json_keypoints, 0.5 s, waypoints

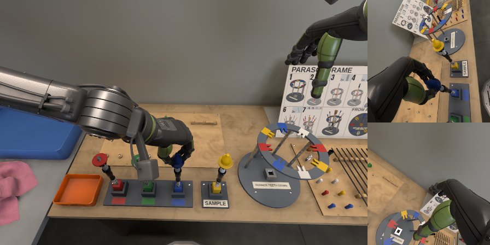R 423 -253 412, 0 0 -100, 100 0 0, 96, tips 15 -12 123, 21 106 124, 4 106 125, -13 107 122, -28 104 102. L 325 18 237, 0 1 -100, -51 86 1, 17, tips 16 -32 124, 24 -64 125, 6 -62 125, -10 -40 61, -21 -40 55. Base. Head 0 49. Camera 100 -1 625, 66 0 -75, 0 -100 0
{"right": {"points": [422.8, -252.8, 531.6, 364.5, -252.6, 411.7, 480.5, -252.8, 411.4], "thumb": [14.9, -12.0, 123.1], "index": [21.1, 105.7, 124.2], "middle": [3.9, 106.3, 125.3], "ring": [-12.6, 106.7, 121.6], "little": [-28.2, 104.4, 102.2]}, "left": {"points": [324.9, 17.1, 356.7, 315.8, 34.3, 236.9, 334.3, 2.7, 236.5], "thumb": [16.0, -31.7, 124.2], "index": [23.6, -64.3, 125.2], "middle": [6.3, -62.4, 125.2], "ring": [-9.7, -40.2, 60.5], "little": [-21.1, -39.7, 55.2]}, "base": [0.0, 0.0, 0.000], "head": [-0.001, 0.850]}

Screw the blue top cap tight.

{"right": {"points": [422.8, -253.2, 531.8, 364.6, -253.1, 411.9, 480.6, -253.2, 411.7]}, "left": {"points": [327.0, 15.3, 357.0, 328.4, 27.2, 237.1, 324.7, 5.8, 236.9], "thumb": [15.2, -44.8, 120.2], "index": [22.6, -56.9, 123.3], "middle": [6.1, -55.0, 122.5], "ring": [-9.7, -41.2, 57.5], "little": [-21.3, -40.9, 52.1]}, "base": [-0.1, 0.0, 0.000]}
